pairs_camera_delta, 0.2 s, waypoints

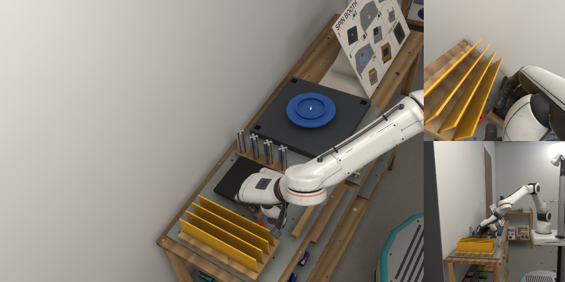R 140 207 1244, 21 57 79, -79 -37 48, 20, tips 24 37 155, 24 95 156, 9 62 106, -14 57 94, -30 55 85. Base. Camera 1159, -15 -66 -74

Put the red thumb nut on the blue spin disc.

position x=+5 y=+17 z=+22 rotation rx=-0.6 ry=-0.4 rz=+0.3 grip=-1 thumb thumb_x=+0 thumb_y=+2 thumb_z=+0 index index_x=+0 index_y=+0 index_z=+0 middle middle_x=+0 middle_y=+0 middle_z=+0 ring ring_x=+0 ring_y=+0 ring_z=+0 little little_x=+0 little_y=+0 little_z=+0 | base forward=+0 left=-1 turn_left=+0.0
